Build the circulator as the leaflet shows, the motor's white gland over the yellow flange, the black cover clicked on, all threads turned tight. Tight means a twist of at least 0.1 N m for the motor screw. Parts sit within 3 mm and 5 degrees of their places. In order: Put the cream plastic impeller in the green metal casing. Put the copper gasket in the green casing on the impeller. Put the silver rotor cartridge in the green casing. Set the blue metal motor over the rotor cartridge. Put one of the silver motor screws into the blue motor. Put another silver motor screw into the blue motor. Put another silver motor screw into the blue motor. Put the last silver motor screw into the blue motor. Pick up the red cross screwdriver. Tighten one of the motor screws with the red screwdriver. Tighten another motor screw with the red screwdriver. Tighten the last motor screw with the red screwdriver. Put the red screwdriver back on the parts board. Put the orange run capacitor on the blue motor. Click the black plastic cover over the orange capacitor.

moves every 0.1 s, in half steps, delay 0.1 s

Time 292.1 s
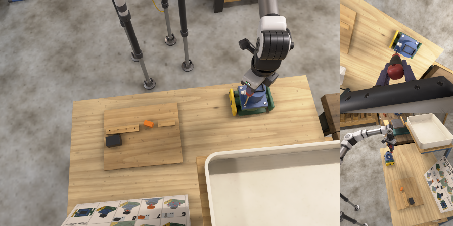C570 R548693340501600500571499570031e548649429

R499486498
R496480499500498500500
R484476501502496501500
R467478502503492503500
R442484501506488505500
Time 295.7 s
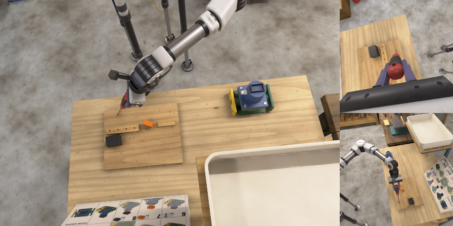C570 R442713342448585497493500600032e536663408

R543540504498500515500
R543544504499500517500
R542552502500500515500
R539556503500500515500
R534554502499500517500
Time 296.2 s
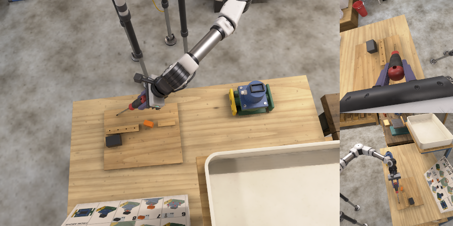C570 R452724342434575496494500600032e543679419

R530550503499500517500
R524550503499500517500
R520546502500500515500
R513542500499500511500
R510534499498500509500
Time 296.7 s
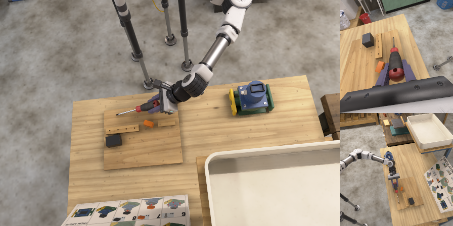C570 R457736343424564495494500600032e544694427

R506528500500500508500
R506526500500500508500
R504524501500500506500
R504522501500500506500
R502516501499500504500
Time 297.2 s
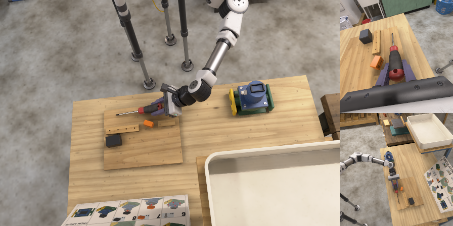C570 R459742343419558495494500600032e542702429

R502512501
R502506499500500500500
hold
hold
R500500500
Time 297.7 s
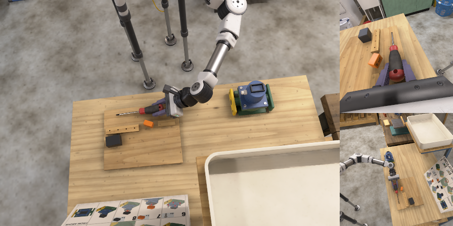C570 R459744343418557495494500600032e542703430

R500500500499500498514
hold
hold
hold
hold
hold
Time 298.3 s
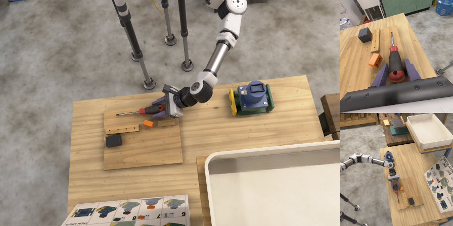C570 R459744343418557495494500600046e542703430

hold
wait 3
R504494501502498499500
R511488503504498499500
R520476502504498499500
R523468501502498499506
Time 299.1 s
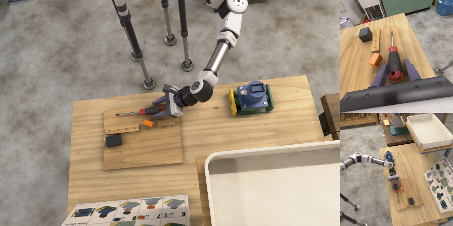C570 R461742343419558495493499600046e543701430

R522462497500492500500
R519462494500486500500
R510468491499478498500
R498478488499472498500
R487486485501466498500
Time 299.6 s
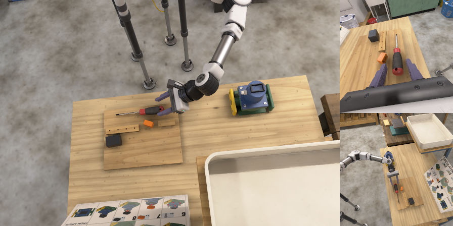C570 R465733342421559485481498598052e547696435

R485488484501462498500
R485490484501460498500
R485490484501460498500
R484492482501460498500
R485492484501460498500
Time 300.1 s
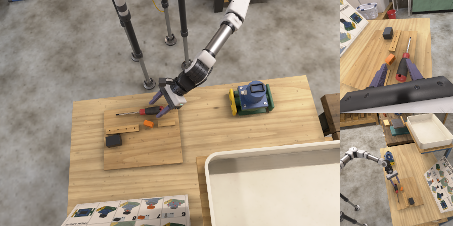C570 R461731338431561461449498586052e551686436

R485494486501460498500
R484496488501460498500e496470480
R486504488502460499500
R490512486504460499500
R494516487503458497500
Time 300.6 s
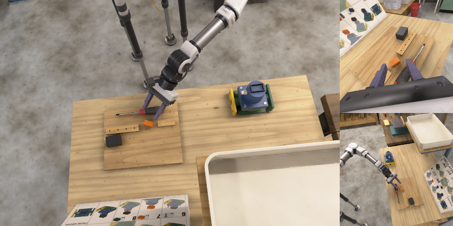C570 R457731334450564441423498564052e550684433

R492516488501458498500
R495516489502462499500
R495514491502468499500
R498512494502476499500
R497508497502486499500e488516487
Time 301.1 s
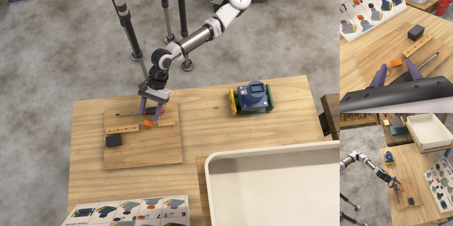C570 R456734331472566430407498536052e543700429

R499504498499494498500e495502491
hold
hold
hold
hold
R499504496
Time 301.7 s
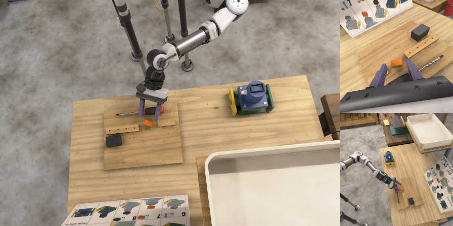C570 R456735331475566429405499532052e542700428

R498510492500502500500
R496518487499504498500
R495522483499506498500
R495520483
R495518485
